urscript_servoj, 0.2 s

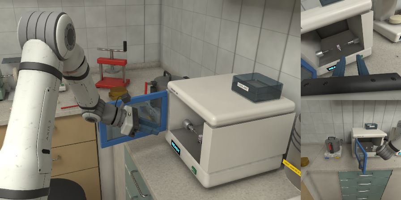R joints -61 29 117 -90 62 152, 483 365 211, 90 -20 -39, -27 -95 -14, 27. Torso joints 565. Camera 158 -418 703, 33 85 -41, 93 -36 1
servoj([-1.0724, 0.5136, 2.0416, -1.5688, 1.0886, 2.6462])
rq_move(193)
set_torso([0.565])

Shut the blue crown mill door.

servoj([-1.1775, 0.4388, 2.0562, -1.4030, 1.1628, 2.6479])
